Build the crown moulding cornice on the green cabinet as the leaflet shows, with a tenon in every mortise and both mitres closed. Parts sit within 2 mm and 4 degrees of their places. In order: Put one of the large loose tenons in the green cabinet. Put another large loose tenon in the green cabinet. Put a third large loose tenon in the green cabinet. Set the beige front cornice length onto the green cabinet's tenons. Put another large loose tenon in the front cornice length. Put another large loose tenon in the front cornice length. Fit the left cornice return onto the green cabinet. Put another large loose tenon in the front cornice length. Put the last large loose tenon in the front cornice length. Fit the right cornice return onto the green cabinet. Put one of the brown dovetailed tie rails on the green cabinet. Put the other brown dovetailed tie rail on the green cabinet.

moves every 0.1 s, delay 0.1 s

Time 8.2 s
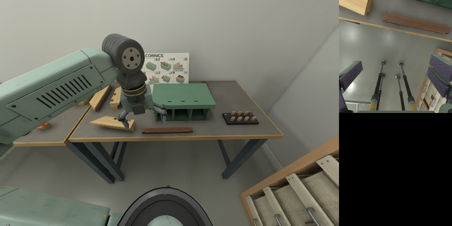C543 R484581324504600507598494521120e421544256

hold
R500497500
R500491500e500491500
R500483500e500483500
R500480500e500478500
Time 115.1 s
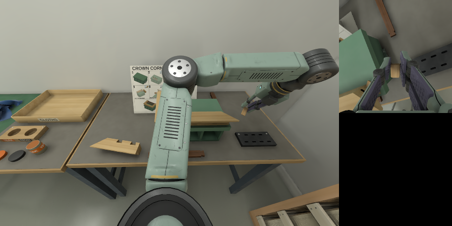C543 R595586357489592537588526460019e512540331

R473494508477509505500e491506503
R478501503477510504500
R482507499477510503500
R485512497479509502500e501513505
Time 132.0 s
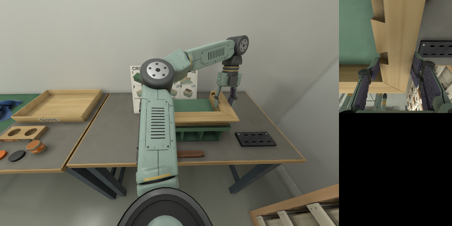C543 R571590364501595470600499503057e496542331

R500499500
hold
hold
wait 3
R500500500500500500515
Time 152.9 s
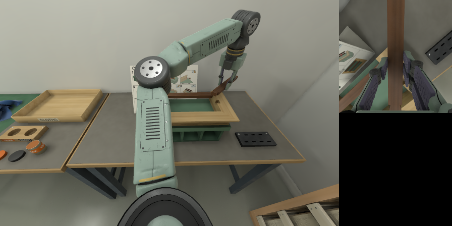C543 R569573382511599512567501426029e485541329

R444501482499526499500
R444501482499527499500
R444503481500527498500e447514480
R445505480500526498500e450515478
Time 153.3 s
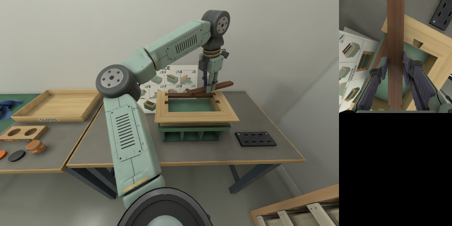C543 R546573374516598507535501406029e463546322

R453510481500523498500
R464515484500519498500
R478519490500512499500
R488520495500506499500
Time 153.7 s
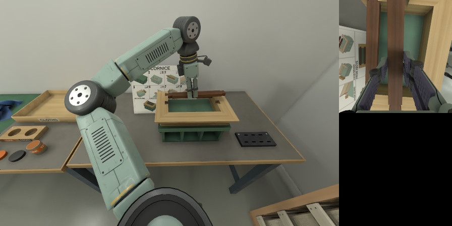C543 R530577368521598503508501400029e451552316

R496514498
hold
hold
hold
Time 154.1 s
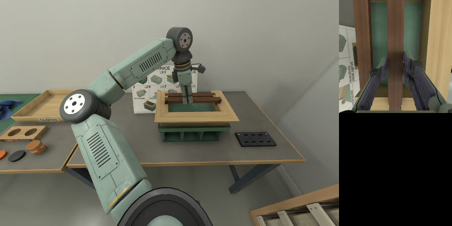C543 R527582366521598502503501400029e447556315

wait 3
R500502500
R499504500500501500500
R499504500
R499504500
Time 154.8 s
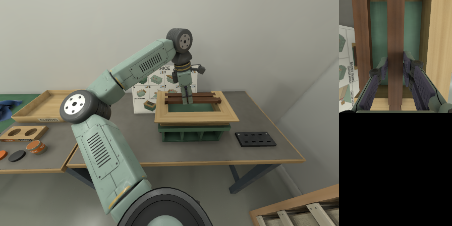C543 R527583366521598501502501400029e447557315

R500504500
R500504501
hold
hold
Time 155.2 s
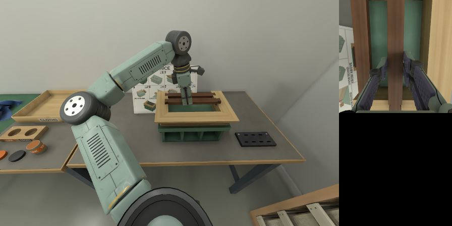C543 R527584367522597501502501400029e446558315

R500501500
hold
hold
hold
R499500499
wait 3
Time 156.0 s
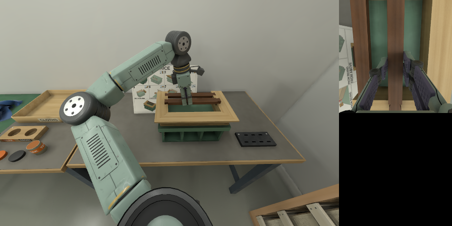C543 R526585366522597502502501400029e446558315

R500501501
hold
R499501502
R500500501
hold
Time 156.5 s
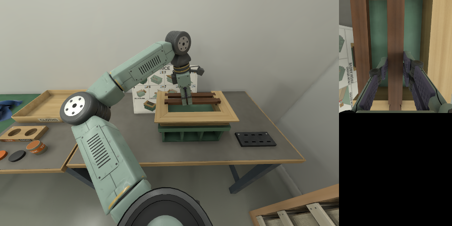C543 R526585367522598501502501400029e446558315

hold
hold
R500501500
R500503500
R500504500
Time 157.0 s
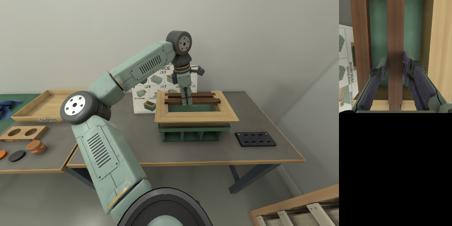C543 R526585367521598501502501400029e446558315

R500504500
R500505499
R500505499
R500504499
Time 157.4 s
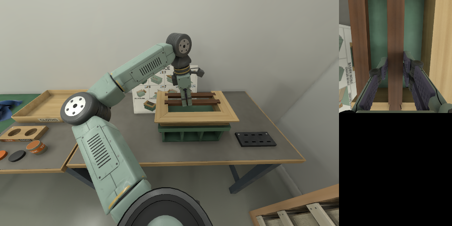C543 R526587367521598502502501400029e446559315

R500504500
R500504500
hold
hold
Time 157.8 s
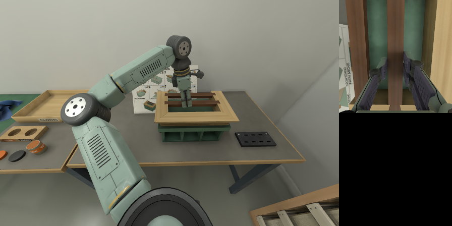C543 R526588367521598501502501400029e446560315

R500501500
R500500500500500500513
hold
hold
hold
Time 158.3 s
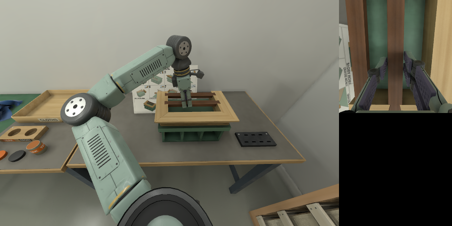C543 R526588367521598501502501400036e446559315

hold
hold
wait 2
R499486499
R498472498502500501500
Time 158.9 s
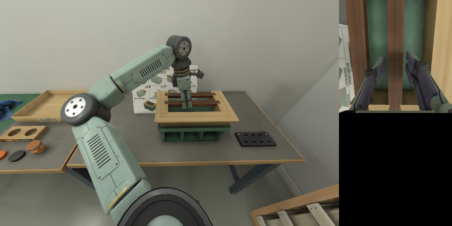C543 R526588367521598501502501400042e446559315

R498462494508500504500
R498460491513499506500
R498460488516498508500
R498463488516498508500
